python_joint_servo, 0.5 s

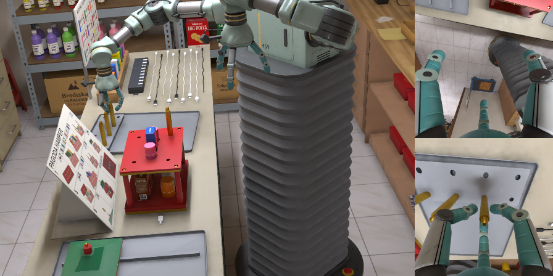R joints 79 73 -105 66 -104 77 -47, 425 -620 102, 0 0 -100, -95 -31 0, 28, tips 0 -22 146, 19 11 147, -19 11 146. L joints 116 37 -85 107 -111 130 -63, 424 162 464, 0 0 -100, 0 -100 0, 142, tips 0 82 147, 71 -41 147, -71 -41 147. Torso joints 502. Base. Camera 1465 1316 1124, -54 -69 -49, -76 65 -8
right.servo_j([1.382, 1.267, -1.838, 1.158, -1.812, 1.344, -0.825])
right.gripper.move(0.028)
right.move_thumb(0.000, -0.022, 0.146)
right.move_index(0.019, 0.011, 0.147)
right.move_middle(-0.019, 0.011, 0.146)
left.servo_j([2.024, 0.648, -1.480, 1.860, -1.929, 2.265, -1.104])
left.gripper.move(0.142)
left.move_thumb(0.000, 0.082, 0.147)
left.move_index(0.071, -0.041, 0.147)
left.move_middle(-0.071, -0.041, 0.147)
torso.move(0.502)
base.move(0.000, 0.000, 0.000)

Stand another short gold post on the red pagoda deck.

right.servo_j([1.349, 1.257, -1.830, 1.143, -1.794, 1.309, -0.819])
right.gripper.move(0.026)
right.move_thumb(0.000, -0.020, 0.146)
right.move_index(0.017, 0.010, 0.147)
right.move_middle(-0.017, 0.010, 0.146)
left.servo_j([2.025, 0.647, -1.480, 1.860, -1.929, 2.266, -1.105])
